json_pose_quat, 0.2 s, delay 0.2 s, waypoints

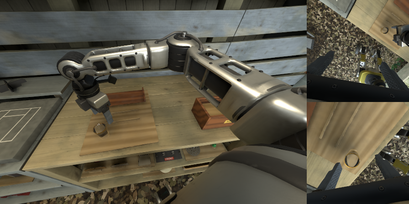R 441 18 165, 0 0 -100, -88 -48 1, 80. L 361 259 506, 0 0 -100, 0 -100 0, 110. Base. Head -28 44. Camera 112 -39 496, 63 -34 -70, -47 -88 0
{"right": {"position": [0.441, 0.018, 0.165], "rotation": [0.002, 0.861, -0.508, -0.001], "gripper": 0.080}, "left": {"position": [0.361, 0.259, 0.506], "rotation": [0.000, -1.000, 0.000, 0.000], "gripper": 0.110}, "base": [0.000, 0.000, 0.000], "head": [-0.492, 0.769]}

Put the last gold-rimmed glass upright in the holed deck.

{"right": {"position": [0.453, 0.056, 0.127], "rotation": [0.000, 0.873, -0.488, -0.001]}, "left": {"position": [0.361, 0.258, 0.507]}, "base": [-0.001, 0.000, 0.000]}
